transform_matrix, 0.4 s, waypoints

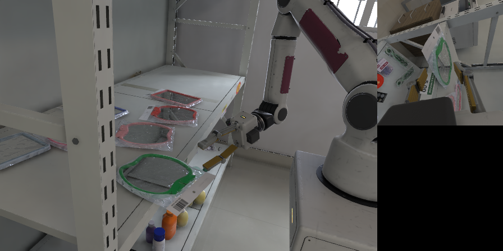R 377 -63 47, 55 76 -35, 20 28 94, 70. Camera 237 609 430, 27 -88 -40, -94 -32 9
matrix: -0.809 0.202 0.552 0.377 0.588 0.280 0.759 -0.063 -0.001 0.938 -0.346 0.047; gripper: 0.070

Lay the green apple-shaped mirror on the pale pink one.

matrix: -0.808 0.074 0.584 0.406 0.589 0.098 0.802 -0.024 0.002 0.992 -0.123 0.011
